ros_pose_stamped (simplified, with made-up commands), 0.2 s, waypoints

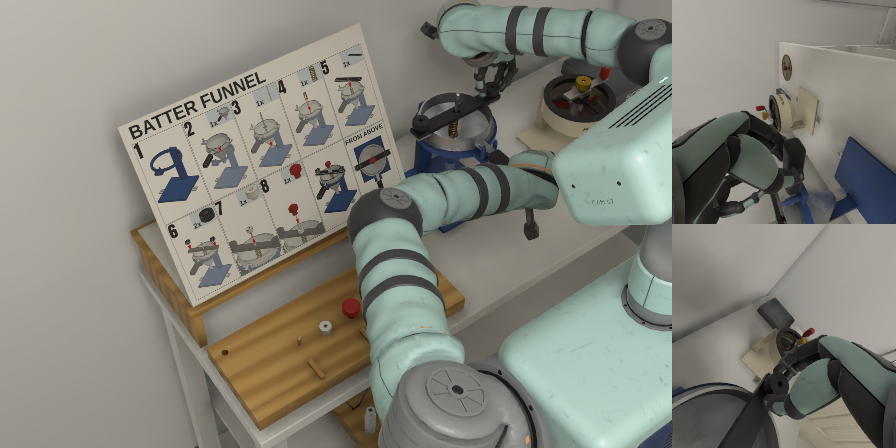R 599 -346 219, 0 1 -100, 1 -100 -1, 24, tips 12 21 104, 20 58 105, 6 58 105. L 445 -269 186, 71 0 -71, 0 100 0, 18, tips 12 -24 104, 17 -54 105, 4 -55 105. Base. Camera -239 541 1230, 55 -37 -75, -57 -82 -1
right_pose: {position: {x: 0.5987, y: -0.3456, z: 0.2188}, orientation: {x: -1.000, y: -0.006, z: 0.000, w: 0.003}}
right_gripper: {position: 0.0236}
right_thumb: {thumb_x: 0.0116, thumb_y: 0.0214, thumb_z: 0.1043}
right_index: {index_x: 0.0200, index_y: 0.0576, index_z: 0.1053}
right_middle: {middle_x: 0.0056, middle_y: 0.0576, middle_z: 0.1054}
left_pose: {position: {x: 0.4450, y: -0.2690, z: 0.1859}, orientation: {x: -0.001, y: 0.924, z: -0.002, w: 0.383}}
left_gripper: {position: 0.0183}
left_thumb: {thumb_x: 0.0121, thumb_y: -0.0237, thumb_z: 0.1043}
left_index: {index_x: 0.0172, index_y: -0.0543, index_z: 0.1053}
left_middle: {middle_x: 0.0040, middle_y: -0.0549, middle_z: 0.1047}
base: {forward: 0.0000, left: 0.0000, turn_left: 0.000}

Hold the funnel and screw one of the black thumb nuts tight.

right_pose: {position: {x: 0.5980, y: -0.3468, z: 0.2198}, orientation: {x: -0.974, y: -0.227, z: 0.001, w: 0.003}}
right_gripper: {position: 0.0276}
right_thumb: {thumb_x: 0.0116, thumb_y: 0.0184, thumb_z: 0.1043}
right_index: {index_x: 0.0200, index_y: 0.0596, index_z: 0.1053}
right_middle: {middle_x: 0.0057, middle_y: 0.0587, middle_z: 0.1055}
left_pose: {position: {x: 0.4442, y: -0.2694, z: 0.1862}, orientation: {x: -0.001, y: 0.923, z: -0.001, w: 0.384}}
left_gripper: {position: 0.0037}
left_thumb: {thumb_x: 0.0134, thumb_y: -0.0476, thumb_z: 0.0958}
left_index: {index_x: 0.0167, index_y: -0.0380, index_z: 0.0993}
left_middle: {middle_x: 0.0042, middle_y: -0.0462, middle_z: 0.1011}
base: {forward: 0.0001, left: 0.0001, turn_left: 0.001}
